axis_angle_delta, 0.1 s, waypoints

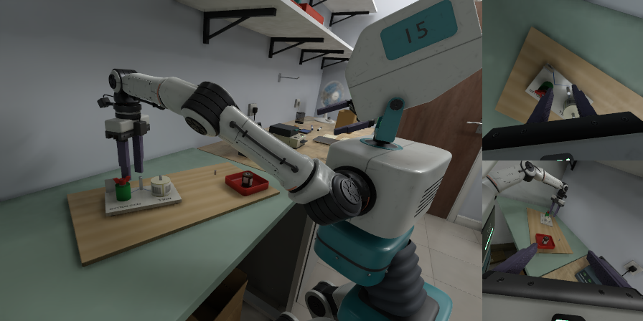R 311 -137 260, 51 79 -34, 85 -41 33, 128. L 535 503 91, 0 0 -100, 64 -77 0, 48. Base. Camera -146 669 402, 71 -61 -36, -62 -78 9

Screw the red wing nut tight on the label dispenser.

right position: -0.1 0.0 0.1
left position: -3.7 0.5 0.1; rotation: -0.03 -0.04 1.00 4.2
base: 0.0 0.0 0.0
